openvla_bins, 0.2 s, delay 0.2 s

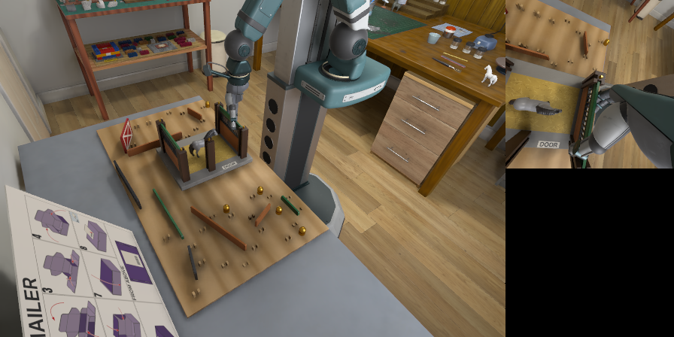R -61 -134 909, 0 99 14, -9 -14 99, 73, tips 15 3 124, 24 91 125, 6 91 126. Base. Camera 653, 6 -71 -70

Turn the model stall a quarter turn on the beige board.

130 127 130 129 108 108 194 128 128 128 128 128 128 128 128 128 128 128 128
